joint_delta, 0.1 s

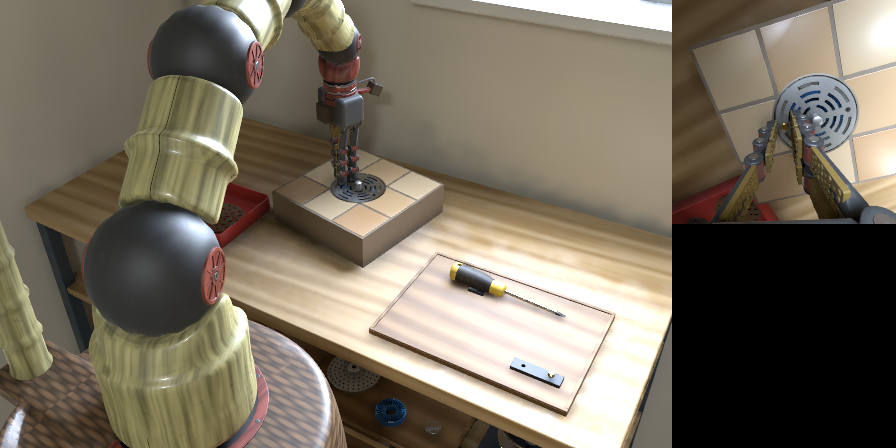R joints -22 53 20 54 0 52 -136, 744 284 92, 0 0 -100, -38 -93 0, 17. Torso joints 323. Base. Camera -290 -450 849, 66 48 -57, 57 -82 -3

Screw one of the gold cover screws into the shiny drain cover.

R499501500499499501504500 B500500500
